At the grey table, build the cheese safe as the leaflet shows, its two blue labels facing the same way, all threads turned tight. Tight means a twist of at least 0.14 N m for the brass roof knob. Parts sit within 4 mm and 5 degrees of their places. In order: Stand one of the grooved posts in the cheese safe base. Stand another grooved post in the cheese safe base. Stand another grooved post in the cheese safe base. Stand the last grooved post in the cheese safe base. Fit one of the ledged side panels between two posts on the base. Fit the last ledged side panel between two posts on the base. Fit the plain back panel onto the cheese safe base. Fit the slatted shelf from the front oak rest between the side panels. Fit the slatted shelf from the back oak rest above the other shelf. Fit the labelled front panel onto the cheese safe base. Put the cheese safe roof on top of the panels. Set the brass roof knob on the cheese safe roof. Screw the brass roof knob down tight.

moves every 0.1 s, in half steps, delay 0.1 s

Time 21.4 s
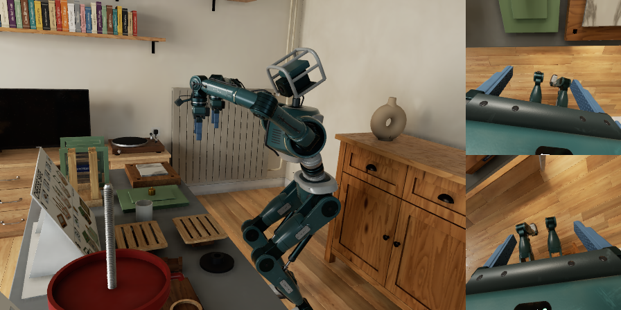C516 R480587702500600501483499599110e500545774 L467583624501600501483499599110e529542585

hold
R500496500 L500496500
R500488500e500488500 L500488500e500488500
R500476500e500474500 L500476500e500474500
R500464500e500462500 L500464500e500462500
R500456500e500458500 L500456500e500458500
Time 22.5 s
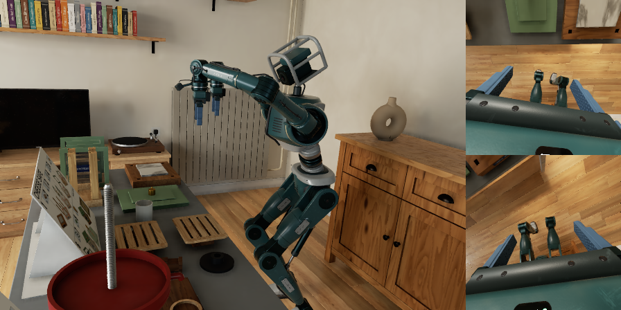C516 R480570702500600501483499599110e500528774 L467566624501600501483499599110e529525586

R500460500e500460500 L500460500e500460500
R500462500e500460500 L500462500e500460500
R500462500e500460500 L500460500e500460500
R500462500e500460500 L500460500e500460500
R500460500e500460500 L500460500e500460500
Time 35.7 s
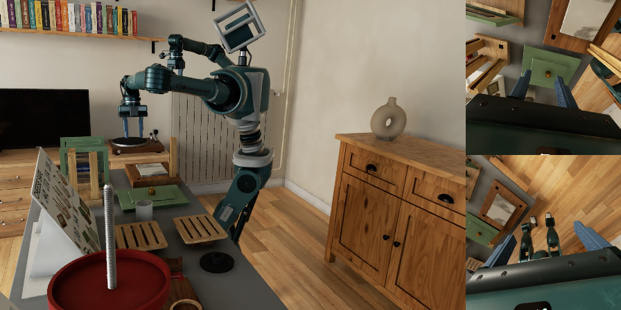C516 R428543723500600501523499597110e474500781 L398587614507599488591499541045e438523561

L413504442507500504500
L413502442505500505500
L411502442505500505500
L411502442505500505500
L411502442505500505500
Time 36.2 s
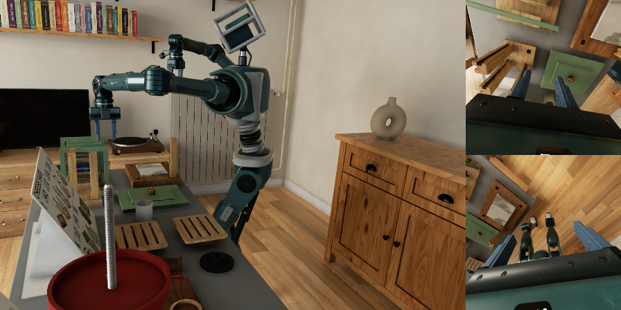C516 R428543723500600501523499597110e474500781 L375587598504600495591498541045e435524563

L413504442505500505500
L414504445505500505500e462506545
L424502451505500505500
L452500473
L482500492
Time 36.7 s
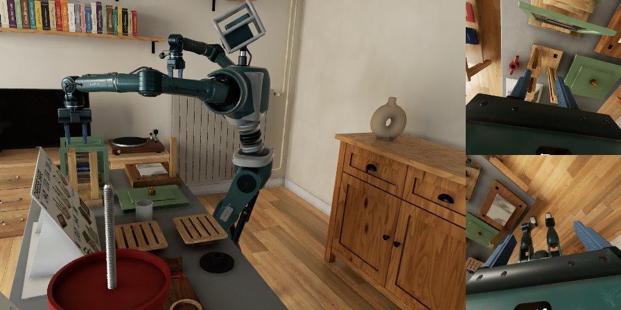C516 R428543723500600501523499597110e474500781 L354588583501600500591499541045e427527573

hold
hold
hold
hold
L498520500500500500494
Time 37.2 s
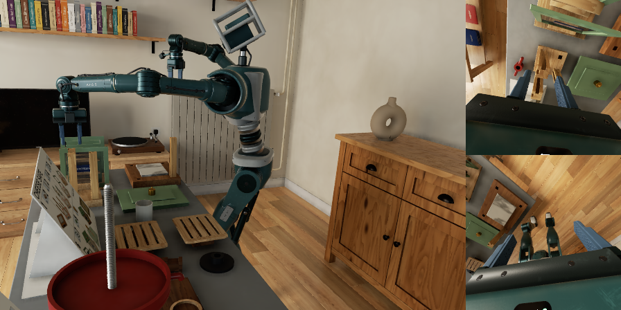C516 R428543723500600501523499597110e474500781 L353588583501600500591499541045e427527573

L498538500
L498548500
L498544500
L500542500
L500540500
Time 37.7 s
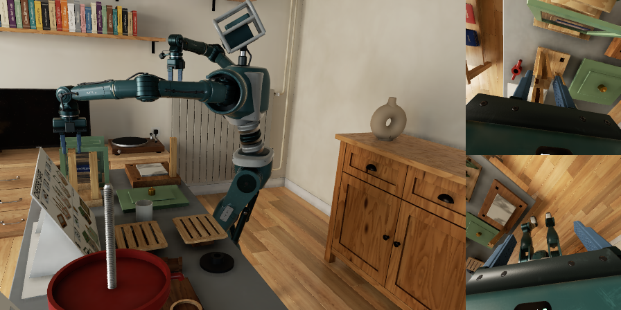C516 R428543723500600501523499597110e474500781 L353599583501600500591499541039e426532574

L500526500
hold
hold
L502500500500502500460
hold
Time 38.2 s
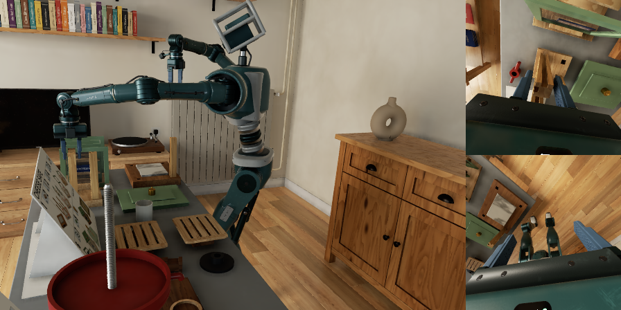C516 R428543723500600501523499597110e474500781 L353602583501600500591499541039e426533574

L500500500500500500500
hold
hold
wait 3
L500474500
L502450501e507472494
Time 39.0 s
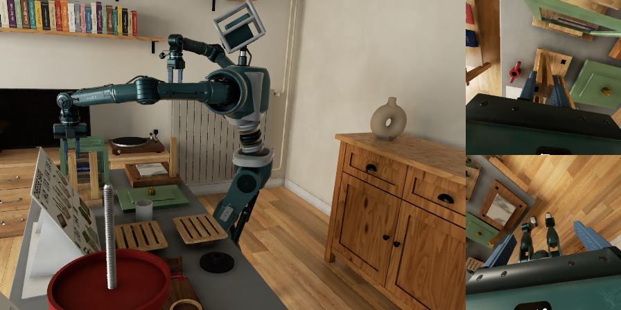C516 R428543723500600501523499597110e474500781 L353601583501600500591499540025e426533574

L508438508500508500500e512466489
L518442516500516500500e514472482
L529458526500526500500e522478474
L539478533500534500500e524482471
L543488539500538498500e521488476
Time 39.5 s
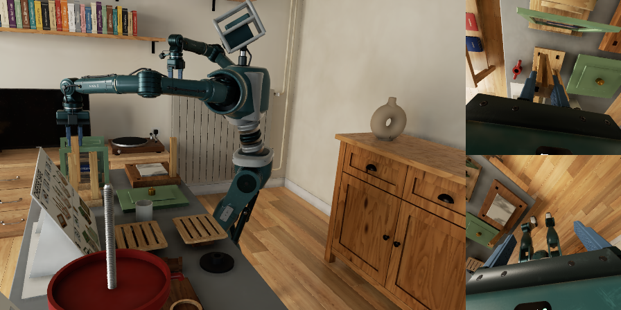C516 R428543723500600501523499597110e474500781 L358589588500600500596500527025e430526569

L545488538500538498500
L545488538500540498500
L545486538502540500500
L543488539502538500500
L545488538500538500500
